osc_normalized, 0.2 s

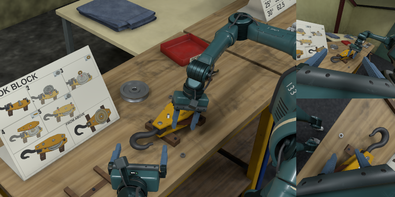R 423 10 89, 10 23 -97, 84 50 21, 57. L 438 319 261, 28 -96 -7, -95 -29 7, 110. Base. Camera 140 946 996, 31 -71 -63, -91 -40 0

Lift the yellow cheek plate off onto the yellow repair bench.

[0.099, -0.244, 0.107, 0.337, 0.090, -0.541, -0.67, 0.000, 0.000, 0.000, 0.000, 0.000, 0.000, -1.00, 0.000, 0.000, 0.000]
